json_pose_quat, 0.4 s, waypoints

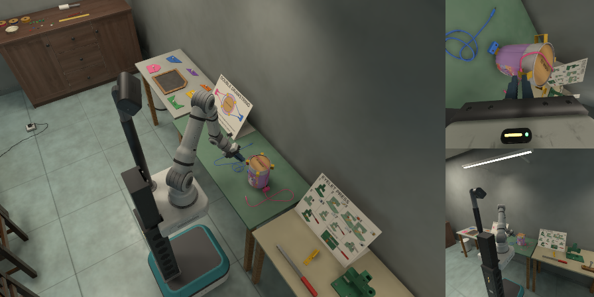R 492 74 188, 51 -51 -69, 48 -50 72, 8. Base. Camera -224 -936 1718, 33 57 -76, 86 -52 -2
{"arm": {"position": [0.492, 0.074, 0.188], "rotation": [0.362, 0.853, 0.345, 0.151], "gripper": 0.008}, "base": [0.000, 0.000, 0.000]}

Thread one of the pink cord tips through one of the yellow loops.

{"arm": {"position": [0.478, 0.054, 0.186], "rotation": [0.361, 0.853, 0.347, 0.146], "gripper": 0.009}}
